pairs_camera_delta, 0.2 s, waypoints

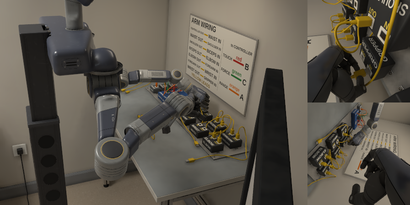R 185 49 1267, 77 37 52, -37 -41 83, 23, tips 16 20 106, 16 73 108, 7 43 74, -10 40 66, -22 39 59. L 286 23 1761, 66 48 58, -39 -44 81, 4, tips 18 -32 107, 18 -59 109, 6 -45 63, -10 -43 56, -22 -41 51. Base. Camera 1637, 3 -90 -43

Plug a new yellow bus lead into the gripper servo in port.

R: position x=+0 y=+0 z=+0 grip=+1 thumb thumb_x=+0 thumb_y=+0 thumb_z=+0 index index_x=+0 index_y=+0 index_z=+0 middle middle_x=+0 middle_y=+0 middle_z=-1 ring ring_x=+0 ring_y=+0 ring_z=+0 little little_x=+0 little_y=+0 little_z=+0 | L: position x=-3 y=+5 z=+2 rotation rx=+0.0 ry=-0.1 rz=+0.4 grip=-4 thumb thumb_x=+1 thumb_y=-14 thumb_z=-8 index index_x=+3 index_y=+15 index_z=-10 middle middle_x=+0 middle_y=+0 middle_z=+0 ring ring_x=+0 ring_y=+0 ring_z=+0 little little_x=+1 little_y=+1 little_z=+1 | base forward=+0 left=+0 turn_left=+0.0
